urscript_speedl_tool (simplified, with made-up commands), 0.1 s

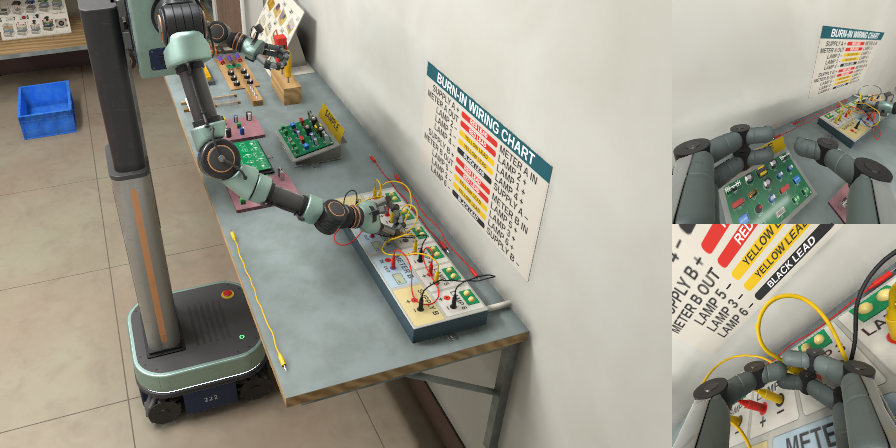R 179 1097 1541, 83 33 46, 18 62 -76, 0, tips 0 -6 130, 12 7 131, -12 0 129. L -158 874 2068, 91 33 -26, -27 0 -96, 18, tips 0 18 130, 12 -17 130, -12 -17 130. Base. Camera 1197, 0 59 81, 100 0 0

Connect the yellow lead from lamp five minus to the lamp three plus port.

right: speedl(in_tool([-0.021, 0.018, 0.010, 0.00, 0.00, 0.00]), a=5)
right: rq_move(254)
right: set_thumb([0.000, 0.000, 0.000])
right: set_index([0.000, 0.000, 0.000])
right: set_middle([0.000, 0.000, 0.000])
left: speedl(in_tool([0.000, 0.000, 0.000, 0.00, 0.00, 0.00]), a=5)
left: rq_move(218)
left: set_thumb([0.000, 0.000, 0.000])
left: set_index([0.000, 0.000, 0.000])
left: set_middle([0.000, 0.000, 0.000])
set_base([0.000, 0.000, 0.00])
